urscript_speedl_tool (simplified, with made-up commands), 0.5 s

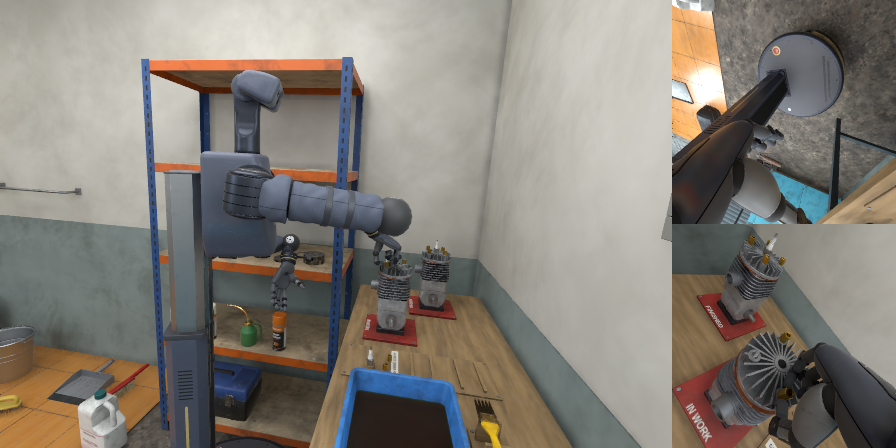R 196 348 1106, 0 100 0, 97 0 24, 7, tips 18 31 106, 18 63 108, 6 44 64, -10 40 58, -22 40 52. L -134 483 1114, 42 40 -81, 60 -80 -9, 96, tips 15 12 123, 21 -106 124, 4 -106 125, -13 -107 122, -28 -104 102. Base. Camera 602, 1 18 98, 100 -5 0

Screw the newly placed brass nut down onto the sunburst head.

right: speedl(in_tool([0.000, 0.000, 0.001, 0.01, 0.00, -1.74]), a=5)
right: rq_move(231)
right: set_thumb([0.000, 0.000, 0.000])
right: set_index([0.001, 0.003, 0.000])
right: set_middle([0.000, 0.000, 0.019])
right: set_ring([0.001, -0.001, 0.010])
right: set_little([0.000, -0.002, 0.009])
left: speedl(in_tool([0.000, 0.000, 0.000, 0.00, 0.00, 0.00]), a=5)
left: rq_move(0)
left: set_thumb([0.000, 0.000, 0.000])
left: set_index([0.000, 0.000, 0.000])
left: set_middle([0.000, 0.000, 0.000])
left: set_ring([0.000, 0.000, 0.000])
left: set_little([0.000, 0.000, 0.000])
set_base([0.000, 0.000, 0.000])
